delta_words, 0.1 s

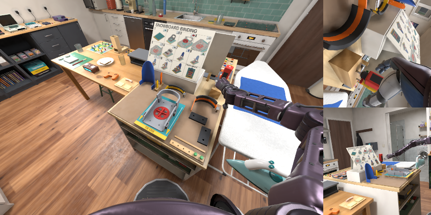R 387 424 528, 71 37 60, -64 0 76, 68, tips 13 -1 105, 20 79 105, 5 80 105, -9 33 56, -18 33 50. Base. Head 0 50. Camera 572, 0 77 64, 100 0 0

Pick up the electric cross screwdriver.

R right 4 away 1 tipaway 0 close 1t500501500i500500500m500500500r500500500l500500500 B500500500
